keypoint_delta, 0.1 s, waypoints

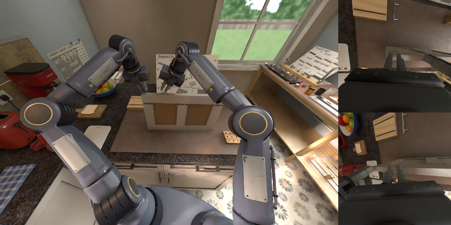R -26 331 509, -41 87 27, 90 44 -3, 12. L -134 333 511, 16 95 25, 99 -16 -3, 12. Base. Head 16 45. Camera 1594, 0 71 71, 100 0 0

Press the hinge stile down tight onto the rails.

R500498498502501502502501502 L499501500496501501505499500 B500500500
